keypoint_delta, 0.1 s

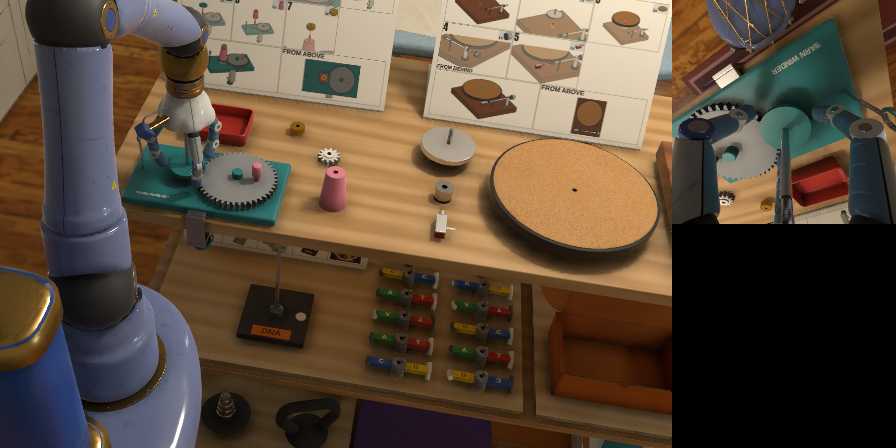R -177 919 1085, -1 100 -1, -38 1 93, 72, tips 0 -44 147, 38 22 147, -38 22 147. Base. Camera 966, 5 69 72, 100 -8 0

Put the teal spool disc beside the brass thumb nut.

R500500500498500505501499496t500503500i497498500m502499500
